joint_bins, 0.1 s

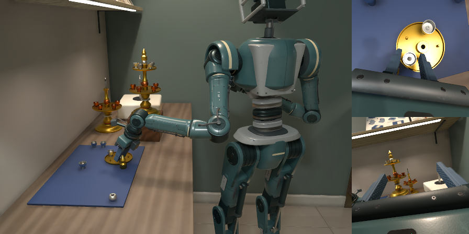R joints 2 24 -53 133 -17 -3 -146, 305 75 306, 46 80 38, 87 -50 1, 110. L joints -46 13 72 106 -125 67 -14, 68 648 40, 36 34 -87, 69 -72 0, 38. Torso joints 495. Base. Camera -1060 800 577, 90 -32 -31, -33 -94 0

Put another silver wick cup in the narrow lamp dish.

128 128 128 128 128 128 128 255 126 129 130 130 130 130 130 89 128 128 128 128
